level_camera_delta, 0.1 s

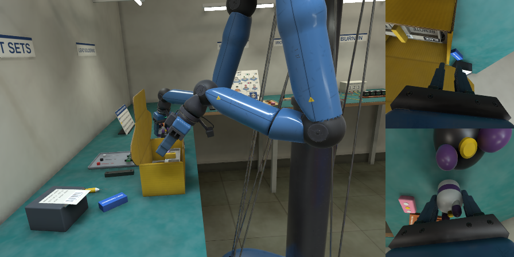R -198 408 1396, -20 94 27, -80 0 -60, 56. L -111 283 770, -64 76 4, -5 0 -100, 26. Base. Camera 449, -2 28 96, 100 6 0

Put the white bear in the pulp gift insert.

R500500500500500500494 L500500500 B500500500
